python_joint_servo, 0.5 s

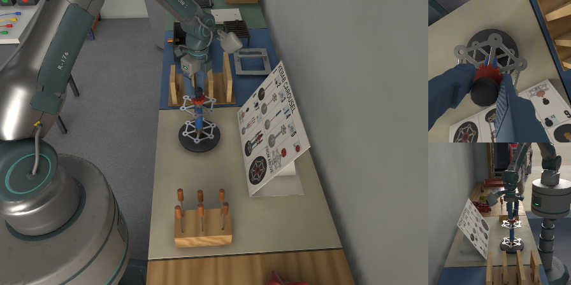R joints -30 44 94 4 40 94, 546 313 244, 1 5 -100, 92 39 3, 32. Torso joints 375. Base. Camera 221 -485 944, 29 59 -75, 90 -43 1
arm.servo_j([-0.524, 0.767, 1.640, 0.071, 0.700, 1.638])
arm.gripper.move(0.032)
torso.move(0.375)
base.move(0.000, 0.000, 0.000)

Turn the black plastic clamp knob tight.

arm.servo_j([-0.514, 0.763, 1.652, 0.060, 0.696, 1.929])
arm.gripper.move(0.022)
